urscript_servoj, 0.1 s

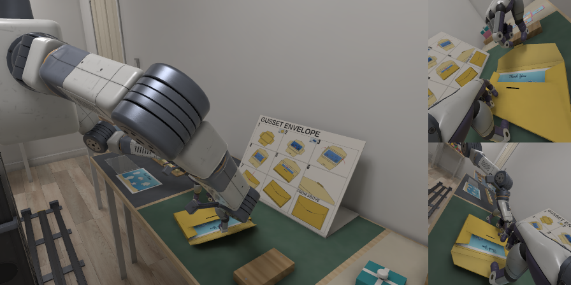R joints 65 77 -115 96 -1 32 51, 406 -320 72, 15 31 -94, 40 85 34, 31, tips 15 11 113, 17 70 108, 6 44 75, -9 40 66, -21 39 60. L joints 29 -2 -61 74 24 -47 0, 467 -185 13, 5 -9 -99, -52 85 -11, 37, tips 15 -11 113, 15 -83 115, 6 -44 74, -10 -40 66, -21 -39 60. Torso joints 809. Base. Camera -2 -882 547, 54 77 -34, 81 -58 -2
servoj([1.1284, 1.3423, -1.9987, 1.6668, -0.0246, 0.5598, 0.8965]) # right
rq_move(174) # right
set_thumb([0.015, 0.011, 0.113]) # right
set_index([0.017, 0.070, 0.108]) # right
set_middle([0.006, 0.044, 0.075]) # right
set_ring([-0.009, 0.040, 0.066]) # right
set_little([-0.021, 0.039, 0.060]) # right
servoj([0.4992, -0.0323, -1.0723, 1.2836, 0.4221, -0.8150, -0.0024]) # left
rq_move(156) # left
set_thumb([0.015, -0.011, 0.113]) # left
set_index([0.015, -0.083, 0.115]) # left
set_middle([0.006, -0.044, 0.074]) # left
set_ring([-0.010, -0.040, 0.066]) # left
set_little([-0.021, -0.039, 0.060]) # left
set_torso([0.809])
set_base([0.000, 0.000, 0.0000])

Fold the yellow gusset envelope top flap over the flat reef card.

servoj([1.0907, 1.2871, -1.9960, 1.4934, -0.0393, 0.7335, 0.8488]) # right
rq_move(202) # right
set_thumb([0.016, 0.023, 0.108]) # right
set_index([0.018, 0.064, 0.105]) # right
set_middle([0.006, 0.044, 0.072]) # right
set_ring([-0.009, 0.040, 0.064]) # right
set_little([-0.021, 0.039, 0.058]) # right
servoj([0.4993, -0.0350, -1.0722, 1.2776, 0.4196, -0.8156, -0.0004]) # left
rq_move(158) # left
set_thumb([0.017, -0.012, 0.113]) # left
set_base([0.000, 0.000, 0.0001])
